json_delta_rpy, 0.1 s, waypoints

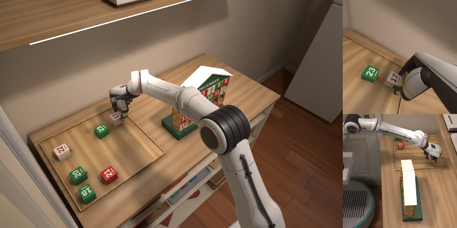R 835 62 69, 0 10 -100, 100 6 1, 20, tips 22 38 176, 21 97 178, 9 62 95, -14 58 85, -30 57 77. Base. Camera 89 345 852, 55 -44 -71, -58 -81 6

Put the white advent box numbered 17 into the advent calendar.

{"arm": {"position": {"x": 24.8, "y": 18.1, "z": 10.7}, "rotation": {"roll": 0.0, "pitch": -0.2, "yaw": 0.8}, "grip": 0.04, "thumb": {"thumb_x": 2.0, "thumb_y": 24.6, "thumb_z": -7.3}, "index": {"index_x": 3.2, "index_y": -24.8, "index_z": -6.8}, "middle": {"middle_x": 0.0, "middle_y": 0.0, "middle_z": -4.0}, "ring": {"ring_x": 0.0, "ring_y": 1.0, "ring_z": -4.0}, "little": {"little_x": 0.2, "little_y": 0.6, "little_z": -2.1}}}
